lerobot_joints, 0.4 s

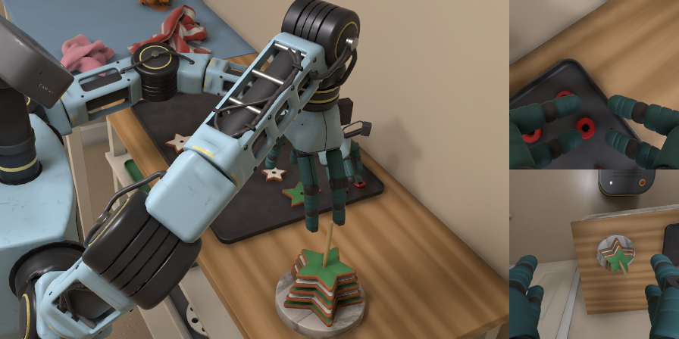R joints -17 145 50 75 140 -115 -60, 399 -258 369, 0 0 -100, 0 100 0, 112, tips 19 -66 131, 19 66 131, -19 66 131, -19 -66 131. L joints 100 17 -109 54 -74 51 -88, 705 80 41, 45 -29 -85, -53 -85 1, 21, tips 19 19 109, 19 -18 109, -19 -19 109, -19 18 109. Torso joints 552. Base. Camera 73 -852 912, 31 73 -61, 93 -37 4
{"right_j1.pos": -16.8, "right_j2.pos": 145.1, "right_j3.pos": 49.6, "right_j4.pos": 74.8, "right_j5.pos": 140.4, "right_j6.pos": -115.2, "right_j7.pos": -60.0, "right_grip.pos": 100, "right_thumb_x.pos": 18.6, "right_thumb_y.pos": -65.8, "right_thumb_z.pos": 131.2, "right_index_x.pos": 18.6, "right_index_y.pos": 65.7, "right_index_z.pos": 131.2, "right_middle_x.pos": -18.6, "right_middle_y.pos": 65.7, "right_middle_z.pos": 131.2, "right_ring_x.pos": -18.6, "right_ring_y.pos": -65.7, "right_ring_z.pos": 131.2, "left_j1.pos": 99.8, "left_j2.pos": 17.0, "left_j3.pos": -108.7, "left_j4.pos": 53.5, "left_j5.pos": -73.8, "left_j6.pos": 50.8, "left_j7.pos": -87.8, "left_grip.pos": 19, "left_thumb_x.pos": 18.6, "left_thumb_y.pos": 18.9, "left_thumb_z.pos": 109.1, "left_index_x.pos": 18.6, "left_index_y.pos": -18.4, "left_index_z.pos": 108.9, "left_middle_x.pos": -18.6, "left_middle_y.pos": -18.8, "left_middle_z.pos": 108.8, "left_ring_x.pos": -18.6, "left_ring_y.pos": 18.3, "left_ring_z.pos": 109.0, "t1.pos": 552.1, "forward.pos": 0.0, "left.pos": 0.0, "turn_left.pos": 0.0}

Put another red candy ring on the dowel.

{"right_j1.pos": -16.8, "right_j2.pos": 145.1, "right_j3.pos": 49.6, "right_j4.pos": 74.8, "right_j5.pos": 140.5, "right_j6.pos": -115.2, "right_j7.pos": -60.0, "right_grip.pos": 100, "right_thumb_x.pos": 18.6, "right_thumb_y.pos": -65.8, "right_thumb_z.pos": 131.2, "right_index_x.pos": 18.6, "right_index_y.pos": 65.7, "right_index_z.pos": 131.2, "right_middle_x.pos": -18.6, "right_middle_y.pos": 65.7, "right_middle_z.pos": 131.2, "right_ring_x.pos": -18.6, "right_ring_y.pos": -65.7, "right_ring_z.pos": 131.2, "left_j1.pos": 98.4, "left_j2.pos": 15.8, "left_j3.pos": -107.9, "left_j4.pos": 49.1, "left_j5.pos": -73.1, "left_j6.pos": 51.5, "left_j7.pos": -91.0, "left_grip.pos": 19, "left_thumb_x.pos": 18.6, "left_thumb_y.pos": 18.8, "left_thumb_z.pos": 109.1, "left_index_x.pos": 18.6, "left_index_y.pos": -18.4, "left_index_z.pos": 108.9, "left_middle_x.pos": -18.6, "left_middle_y.pos": -18.7, "left_middle_z.pos": 108.9, "left_ring_x.pos": -18.6, "left_ring_y.pos": 18.3, "left_ring_z.pos": 109.0, "t1.pos": 552.1, "forward.pos": 0.0, "left.pos": -0.1, "turn_left.pos": 0.0}
